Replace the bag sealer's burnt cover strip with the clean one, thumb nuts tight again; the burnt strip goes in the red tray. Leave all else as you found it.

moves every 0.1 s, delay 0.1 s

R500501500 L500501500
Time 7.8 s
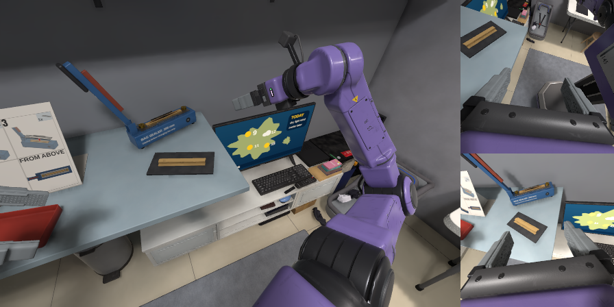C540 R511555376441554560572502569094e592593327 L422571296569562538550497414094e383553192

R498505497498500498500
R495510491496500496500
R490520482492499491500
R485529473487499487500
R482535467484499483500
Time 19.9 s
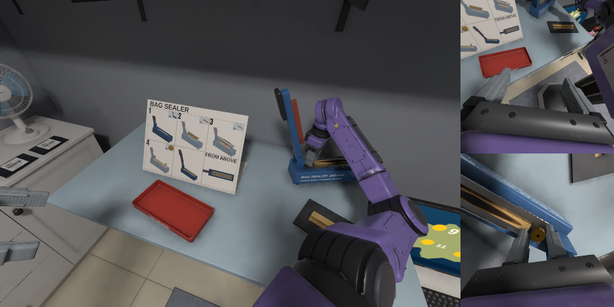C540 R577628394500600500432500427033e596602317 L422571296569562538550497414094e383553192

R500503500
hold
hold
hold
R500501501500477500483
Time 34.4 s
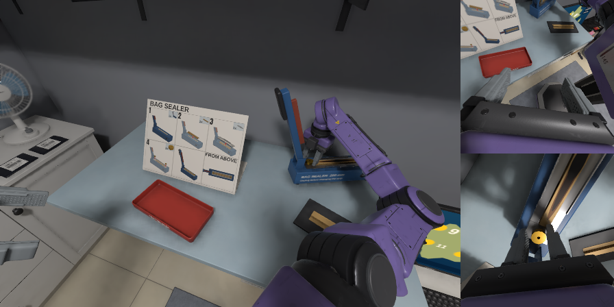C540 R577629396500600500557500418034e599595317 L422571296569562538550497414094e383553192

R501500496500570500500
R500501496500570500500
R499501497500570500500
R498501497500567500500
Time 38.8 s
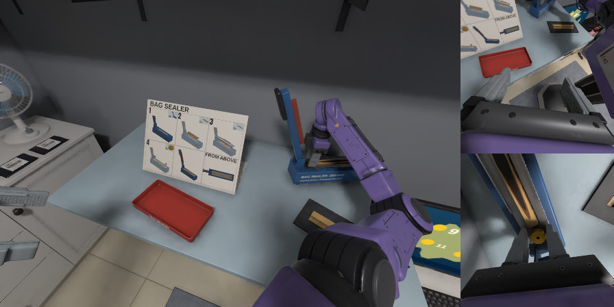C540 R577629394500600500477500403033e597601317 L422571296569562538550497414094e383553192

R498501497500547500500
hold
hold
hold
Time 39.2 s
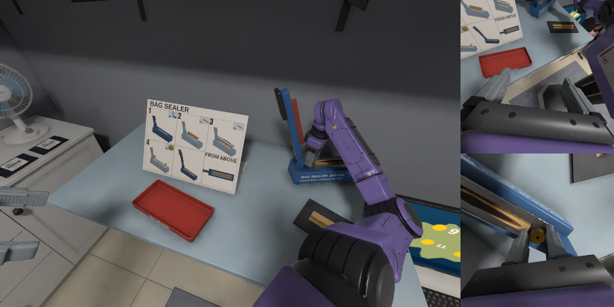C540 R576629394500600500431500427033e595605317 L422571296569562538550497414094e383553192

hold
R501501501500477500483
R502500503499454500500
R502500503499435500500
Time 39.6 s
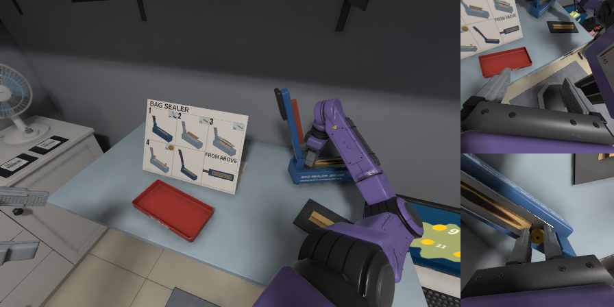C540 R577629394500600500441500419025e595605317 L422571296569562538550497414094e383553192

R501500504499430500500
R501500504500429500500e508479501
R500500504500429500500
R499500504500430500500
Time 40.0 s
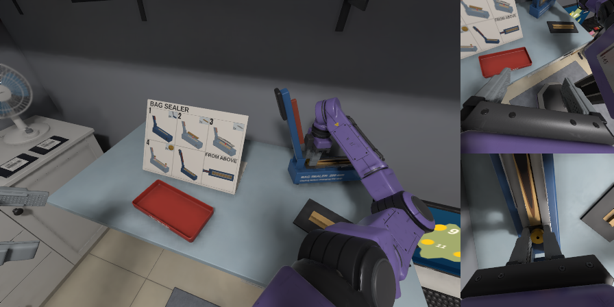C540 R577629395500600500519500402024e597599317 L422571296569562538550497414094e383553193

R499500504500434499490
R499500503500453499500
R500500502500479499510
R501500501500516500509
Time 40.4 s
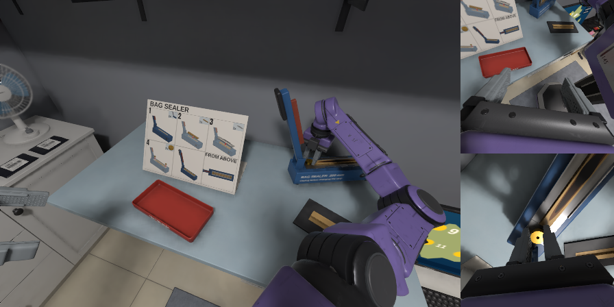C540 R576629396500600500578500437024e599594317 L422571296569562538550497414094e383553193

R502501499500545500500
R502502497500563500500
R501502496500569500500
R500501496500570500500e496511500
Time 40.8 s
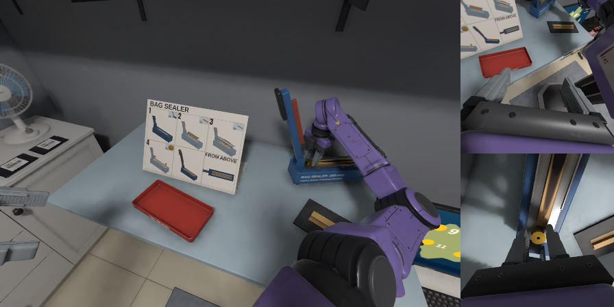C540 R577629395500600500538500408033e598597317 L422571296569562538550497414094e383553192

R500501496500570500500
R499501497500570500500
R498501497500566500500
R498501498500547500500
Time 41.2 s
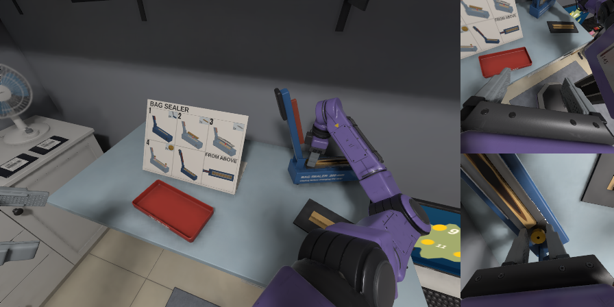C540 R577629394500600500457500410033e596601317 L422571296569562538550497414094e383553192

R499501499500521500483
R501501501500484500500
R502501502500455499500
R502501503500436499500
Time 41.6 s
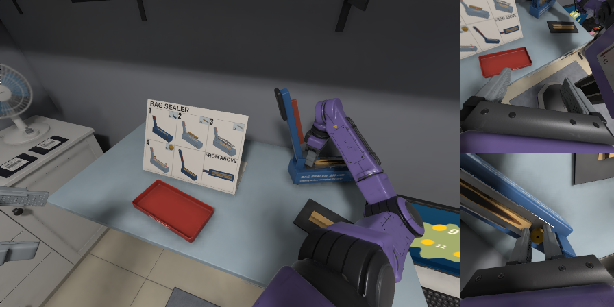C540 R577629394499600500441500419025e595604317 L422571296569562538550497414094e383553193

R502501504500430499500
R501502504500429499500
R500502504500429499500
R500502504500429499500e507480500
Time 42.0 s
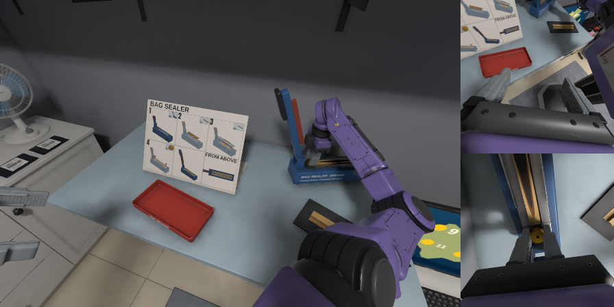C540 R577629395500600500518500402024e597599317 L422571296569562538550497414094e383553193

R499502504500433499500
R499502503500453499500
R500502502500479499510
R501502501500515500509
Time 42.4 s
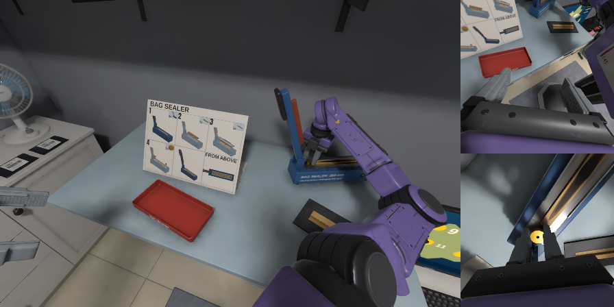C540 R576629396500600500577500437024e599594317 L422571296569562538550497414094e383553193

R502502499500544500500
R502501497500563500500
R501500496500569500500
R500500496500570500500
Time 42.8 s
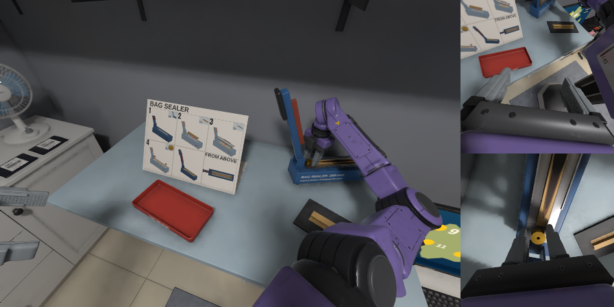C540 R577629395500600500538500408033e598596317 L422571296569562538550497414094e383553192

R499501497500570500500
R499502497500570500500
R499501497500566500500e495510501
R499501497500547500500
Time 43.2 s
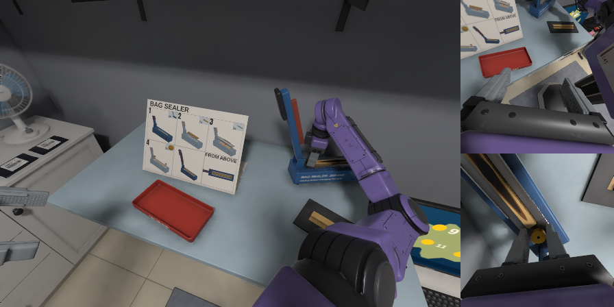C540 R577629394500600500457500410033e596602317 L422571296569562538550497414094e383553192

R499501499500521500483
R500501501500484500500
R501501502500455500500
R502501503500436500500
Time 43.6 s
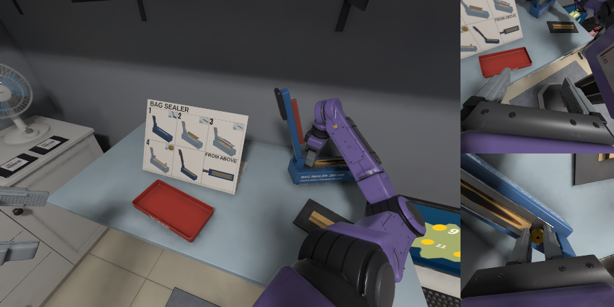C540 R577629394500600500441500419025e595603317 L422571296569562538550497414094e383553193

R501501504500431500500
R501501504500430500500
R500501504500430499500
R499501504500430499500
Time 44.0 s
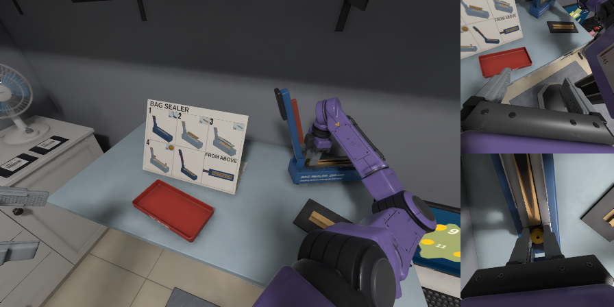C540 R577629395500600500519500402024e597599317 L422571296569562538550497414094e383553193

R499501504500433499500
R499501503500453500500
R500501502500479500510
R501501500500516500509e501498499
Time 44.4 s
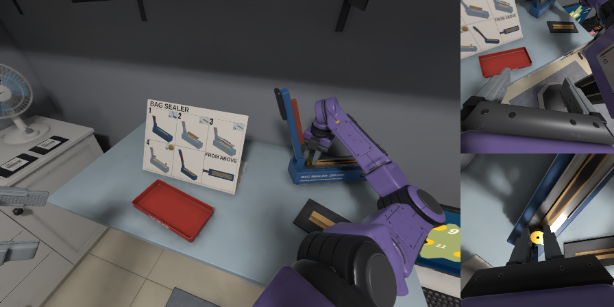C540 R576629396500600500578500437027e599594318 L422571296569562538550497414094e383553193

R502502499500545499500
R502501497500564500500
R501501496500570500500
R500501496500570500500
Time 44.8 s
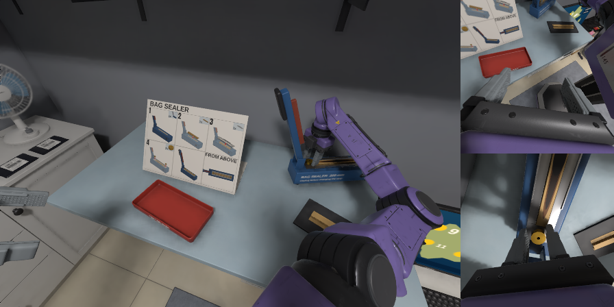C540 R577629395500600500538500408033e598596317 L422571296569562538550497414094e383553192

R499501496500570500500
R499502497500570500500
R498501497500566500500
R499501498500547500500
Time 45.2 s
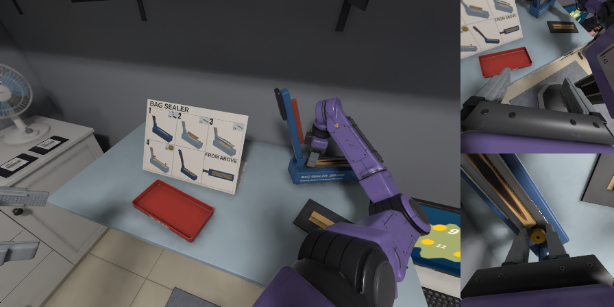C540 R577629394500600500457500410033e596601317 L422571296569562538550497414094e383553192

hold
hold
hold
hold
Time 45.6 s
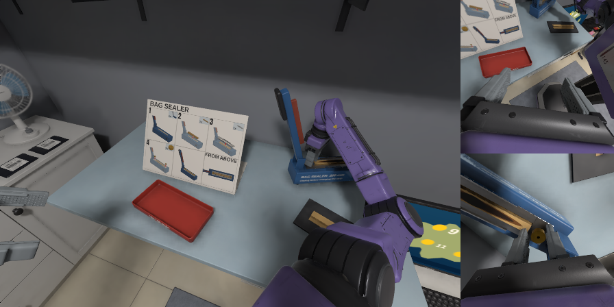C540 R577629394500600500431500427033e595604317 L422571296569562538550497414094e383553192

R500501500500477500483
R500501501500453500500
R501501503500435499500e509481499
R501501503500430499500
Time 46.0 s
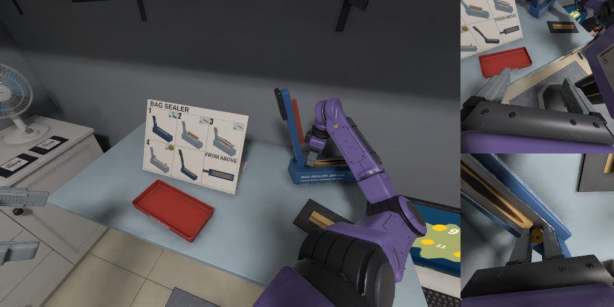C540 R577629394500600500457500410025e596603317 L422571296569562538550497414094e383553192

R500501504500429499500
R500501504499429500500
R499501504500429499500
R498501503500433500500
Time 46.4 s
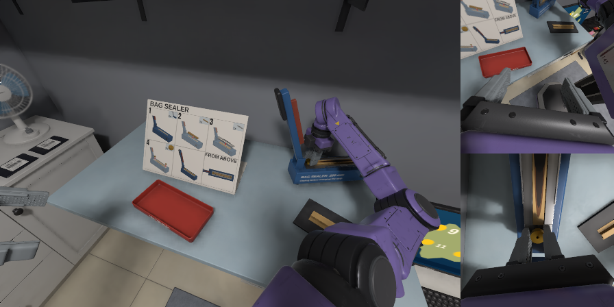C540 R577629395500600500539500408024e598597317 L422571296569562538550497414094e383553193

R498501502500453500500
R499501501500479500510
R500501500500516500509
R501501499500545500500
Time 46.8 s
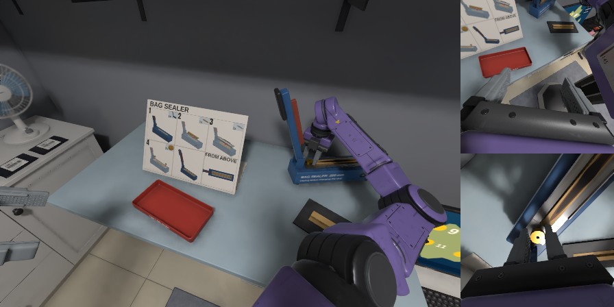C540 R576629396500600500578500438034e599594317 L422571296569562538550497414094e383553192

R502501497500564500500e497509500
R502502496500569500500
R501502496500570500500
R500501497500570500500
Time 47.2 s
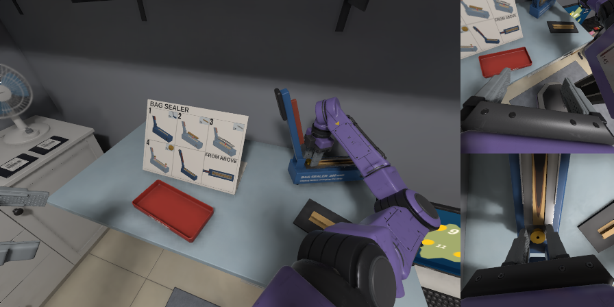C540 R577629395500600500518500402033e598597317 L422571296569562538550497414094e383553192

R499501497500570500500
R498501497500566500500
R498502497500547500500
R499501499500521500483
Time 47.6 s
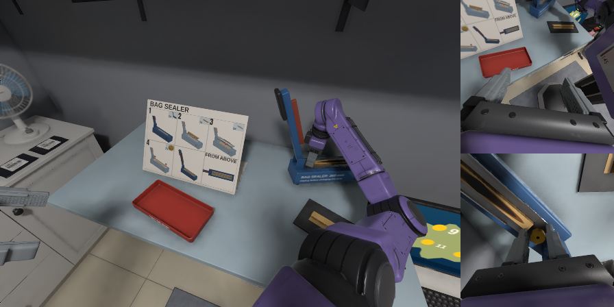C540 R577629394500600500441500419033e596603317 L422571296569562538550497414094e383553192

R500501501500484500500
R501501502499455500500
R501501503500436500500e509481500
R501501503499430499500
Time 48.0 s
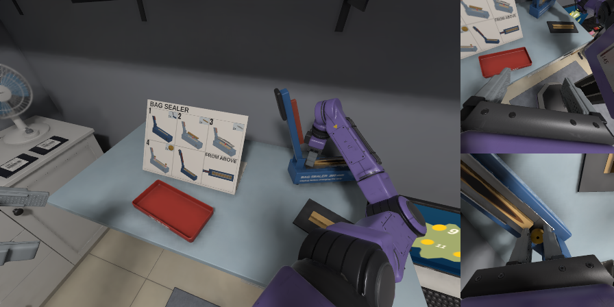C540 R577629394500600500457500410025e595603317 L422571296569562538550497414094e383553193

R500501503500429499500
R499501504500429499500
R499501503500430500500
R498501503500434500500
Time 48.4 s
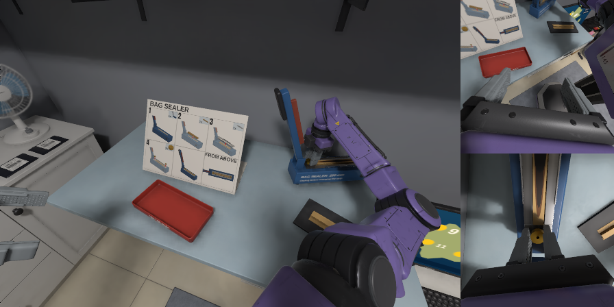C540 R577629395500600500539500408024e598597317 L422571296569562538550497414094e383553193

R498501502500453500490
R499501501500479500510
R500501500500516500509
R501501499500545500500
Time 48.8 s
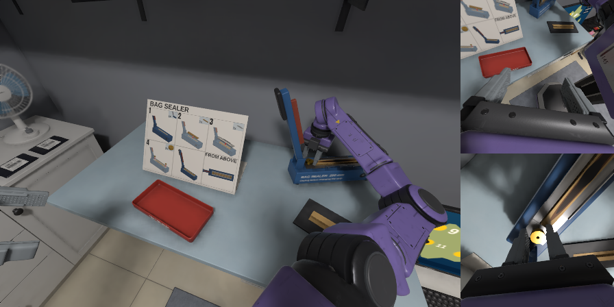C540 R576629396500600500578500438034e599594317 L422571296569562538550497414094e383553192

R502501497500563500500e497509500
R502501496500569500500
R501501496500570500500
R500501497500570500500
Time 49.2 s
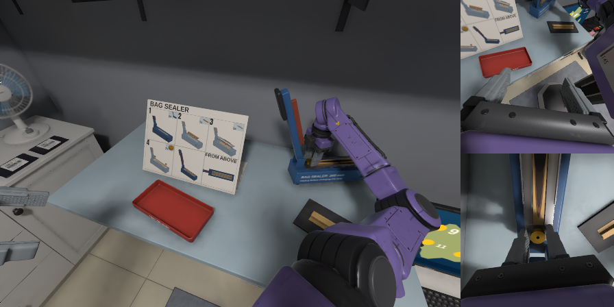C540 R577629395500600500519500402033e598597317 L422571296569562538550497414094e383553192

R499502497500570500500
R498501497500567500500
R498502497500547500500
R499501499500521500483
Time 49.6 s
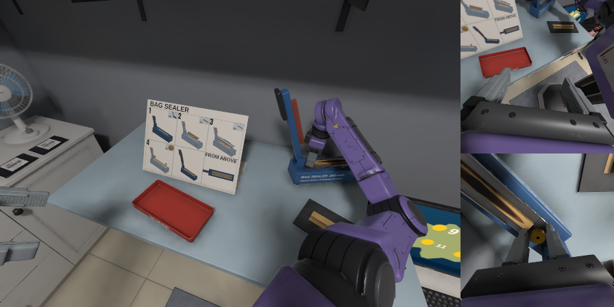C540 R577629394500600500441500419033e596603317 L422571296569562538550497414094e383553192

R500501500500483500500
R501501502499455500500e507485500
R501501503499436500500
R501501503499430500500
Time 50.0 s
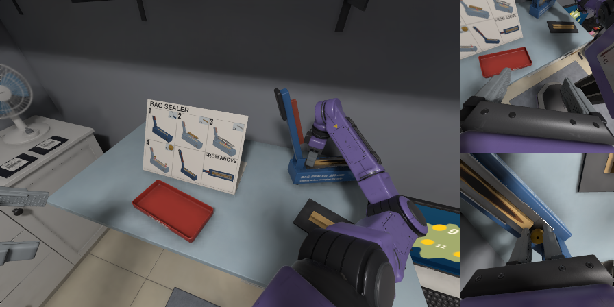C540 R577629394500600500457500410025e596603317 L422571296569562538550497414094e383553192

R500501504500429500500
R499501504500429500500
R499501503500430499500
R498501503500434499500
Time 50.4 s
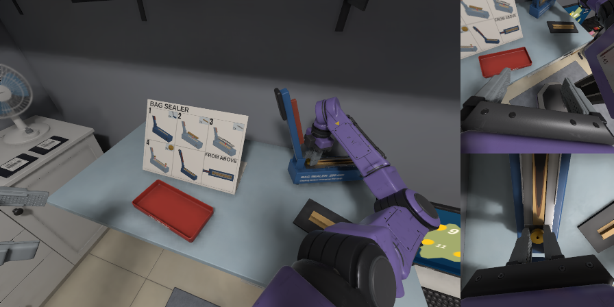C540 R577629395500600500539500408024e598597317 L422571296569562538550497414094e383553193

R498501502500453500500
R499501501500479500510
R500501500500516500509
R501501499500545500500
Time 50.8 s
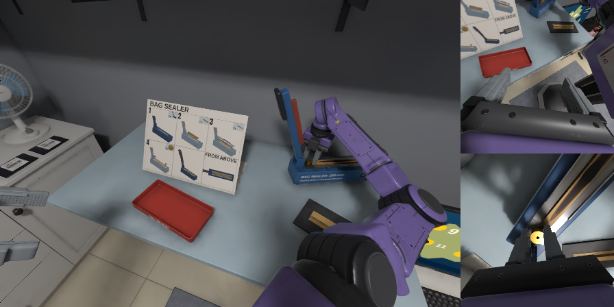C540 R576629396500600500578500438035e599594317 L422571296569562538550497414094e383553193

R502501497500563500500
R502501496500569500500
R501501496500570500500
R500501497500570500500
